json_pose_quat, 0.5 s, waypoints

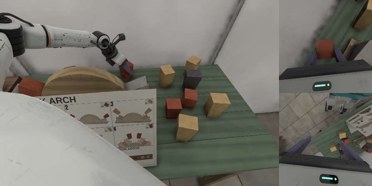R 412 -159 1237, 0 0 -100, 0 100 0, 128. L 601 459 857, 47 -10 -88, -20 -98 0, 57. Base. Head 35 49. Camera 135 46 1368, 54 38 -76, 57 -82 0
{"right": {"position": [0.412, -0.159, 1.237], "rotation": [0.001, 0.000, -1.000, 0.000], "gripper": 0.128}, "left": {"position": [0.601, 0.459, 0.857], "rotation": [0.027, 0.964, -0.097, 0.245], "gripper": 0.057}, "base": [0.000, 0.000, 0.000], "head": [0.610, 0.855]}

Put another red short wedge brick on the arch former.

{"right": {"position": [0.411, -0.160, 1.237], "rotation": [0.000, 0.000, -1.000, 0.000]}, "left": {"position": [0.588, 0.419, 0.948], "rotation": [0.022, 0.976, -0.181, 0.122], "gripper": 0.047}, "head": [0.608, 0.855]}
